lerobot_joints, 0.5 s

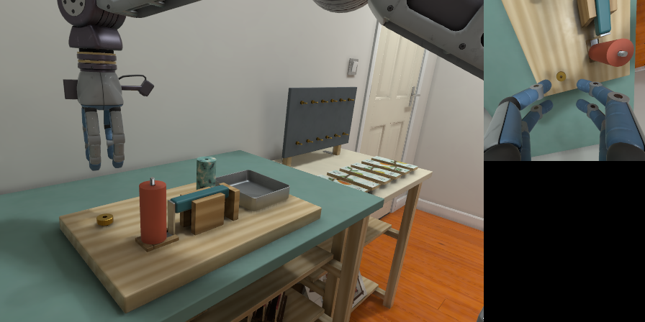R joints 64 57 47 1 77 -141, 602 -673 167, 0 2 -100, 23 97 2, 38, tips 19 -27 147, 18 27 146, -18 27 147, -18 -27 147. Torso joints 431. Base. Camera 809 -100 347, -66 -69 -29, -73 68 6
{"j1.pos": 64.1, "j2.pos": 56.9, "j3.pos": 46.7, "j4.pos": 0.5, "j5.pos": 77.1, "j6.pos": -140.7, "grip.pos": 30, "thumb_x.pos": 18.9, "thumb_y.pos": -27.0, "thumb_z.pos": 146.7, "index_x.pos": 18.4, "index_y.pos": 27.0, "index_z.pos": 146.3, "middle_x.pos": -18.4, "middle_y.pos": 27.2, "middle_z.pos": 146.8, "ring_x.pos": -18.4, "ring_y.pos": -27.3, "ring_z.pos": 146.6, "t1.pos": 430.7, "forward.pos": 0.0, "left.pos": 0.0, "turn_left.pos": 0.0}

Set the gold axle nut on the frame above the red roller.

{"j1.pos": 64.1, "j2.pos": 62.2, "j3.pos": 48.5, "j4.pos": 0.2, "j5.pos": 69.7, "j6.pos": -170.5, "grip.pos": 30, "thumb_x.pos": 18.9, "thumb_y.pos": -27.0, "thumb_z.pos": 146.8, "index_x.pos": 18.4, "index_y.pos": 27.8, "index_z.pos": 147.1, "middle_x.pos": -18.4, "middle_y.pos": 27.1, "middle_z.pos": 146.9, "ring_x.pos": -18.4, "ring_y.pos": -27.1, "ring_z.pos": 146.6, "t1.pos": 430.8, "forward.pos": 0.0, "left.pos": -0.1, "turn_left.pos": 0.0}
